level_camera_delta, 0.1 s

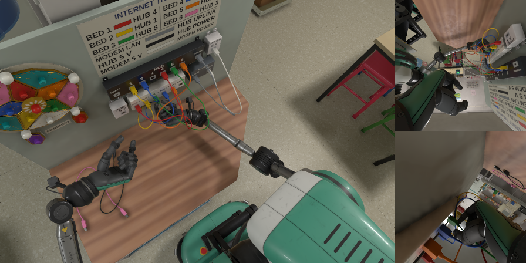R -62 881 487, -41 -91 4, -86 38 -33, 5, tips 15 32 124, 16 61 125, 7 43 71, -10 40 63, -22 40 57. L -131 660 240, 39 -32 86, -58 -81 -4, 17, tips 15 -25 125, 16 -69 125, 6 -43 74, -10 -40 66, -21 -39 60. Base. Camera 1099, 9 92 39, 100 -9 0

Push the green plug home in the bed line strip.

R499502502500500500502t500500500i499505500m500500502r500500501l500500501 L499500501500500500501t501501500i500500500m500500499r500500499l500500500 B500500500
